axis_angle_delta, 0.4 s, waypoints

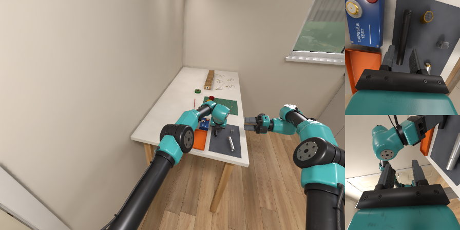R 799 -200 178, 1 99 -15, 10 -15 -98, 44. L 875 -52 51, 40 -1 -92, -2 -100 0, 37. Camera 54 24 717, 78 22 -59, 27 -96 0

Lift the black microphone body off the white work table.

right position: 0.0 0.0 0.0
left position: 1.1 0.0 -2.7; rotation: -0.02 -0.06 -1.00 0.5; gripper: 3.4
